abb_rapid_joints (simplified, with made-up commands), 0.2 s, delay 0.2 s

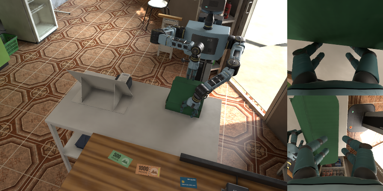R joints 107 22 -91 101 105 -92 -99, 413 -19 1065, 1 0 -100, -100 2 -1, 35, tips 19 -26 132, 19 25 131, -19 25 131, -19 -25 131. L joints 84 3 -92 38 101 -75 -59, 609 17 912, -1 -26 -97, 3 96 -26, 60, tips 19 38 131, 19 -38 131, -19 -37 131, -19 38 131. Torso joints 704. Base. Camera 1683 69 2022, -69 -24 -68, -34 94 2
T_ROB_R: MoveAbsJ [106.9,21.8,-91.3,101.1,105.4,-91.8,-99.3], v10, fine, tool0;
T_ROB_R: g_MoveTo 34.8;
T_ROB_R: Set_thumb [18.5,-26.0,131.6];
T_ROB_R: Set_index [18.6,25.0,131.3];
T_ROB_R: Set_middle [-18.6,25.1,131.1];
T_ROB_R: Set_ring [-18.6,-25.4,131.3];
T_ROB_L: MoveAbsJ [83.6,3.3,-91.8,37.6,100.8,-75.5,-59.5], v10, fine, tool0;
T_ROB_L: g_MoveTo 60.1;
T_ROB_L: Set_thumb [18.8,38.3,131.2];
T_ROB_L: Set_index [18.6,-38.0,131.3];
T_ROB_L: Set_middle [-18.6,-37.3,131.3];
T_ROB_L: Set_ring [-18.6,37.5,131.1];
Set_torso [703.7];
Set_base [0.0,0.0,0.0];

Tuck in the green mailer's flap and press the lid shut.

T_ROB_R: MoveAbsJ [103.7,17.6,-93.5,85.8,106.2,-92.7,-110.8], v400, fine, tool0;
T_ROB_R: g_MoveTo 39.3;
T_ROB_R: Set_thumb [18.5,-27.9,131.5];
T_ROB_R: Set_index [18.6,27.7,131.1];
T_ROB_R: Set_middle [-18.6,28.0,130.9];
T_ROB_R: Set_ring [-18.6,-28.4,131.1];
T_ROB_L: MoveAbsJ [83.8,3.6,-91.8,38.4,100.8,-75.6,-59.0], v20, fine, tool0;
T_ROB_L: g_MoveTo 60.3;
T_ROB_L: Set_thumb [18.4,38.0,131.2];
T_ROB_L: Set_index [18.6,-37.6,131.5];
T_ROB_L: Set_middle [-18.6,-37.0,131.3];
T_ROB_L: Set_ring [-18.6,37.5,131.2];
Set_torso [702.2];
Set_base [0.1,0.1,0.0];
